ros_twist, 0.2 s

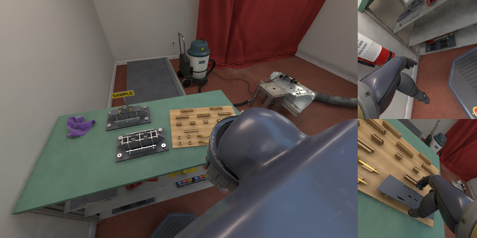R 199 -653 917, 0 0 -100, 78 -62 0, 69, tips 15 5 124, 24 89 126, 6 88 126, -10 40 66, -21 39 59. L 91 270 616, 0 0 -100, -100 0 0, 96, tips 15 12 123, 21 -106 124, 4 -106 125, -13 -107 122, -28 -104 102. Base. Head -45 48. Camera 86 -57 1605, 48 -47 -74, -70 -71 0

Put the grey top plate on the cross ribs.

right_twist: {linear: {x: 0.002, y: -0.002, z: 0.001}, angular: {x: 0.00, y: 0.00, z: 0.00}}
right_gripper: {position: 0.069}
right_thumb: {thumb_x: 0.000, thumb_y: 0.000, thumb_z: 0.000}
right_index: {index_x: 0.000, index_y: 0.000, index_z: 0.000}
right_middle: {middle_x: 0.000, middle_y: 0.000, middle_z: 0.000}
right_ring: {ring_x: 0.000, ring_y: 0.000, ring_z: 0.000}
right_little: {little_x: 0.000, little_y: 0.000, little_z: 0.000}
left_twist: {linear: {x: 0.000, y: 0.000, z: 0.000}, angular: {x: 0.00, y: 0.00, z: 0.00}}
left_gripper: {position: 0.096}
left_thumb: {thumb_x: 0.000, thumb_y: 0.000, thumb_z: 0.000}
left_index: {index_x: 0.000, index_y: 0.000, index_z: 0.000}
left_middle: {middle_x: 0.000, middle_y: 0.000, middle_z: 0.000}
left_ring: {ring_x: 0.000, ring_y: 0.000, ring_z: 0.000}
left_little: {little_x: 0.000, little_y: 0.000, little_z: 0.000}
cmd_vel: {linear: {x: 0.000, y: 0.000}, angular: {z: 0.00}}
head: {pan: 0.00, tilt: 0.00}
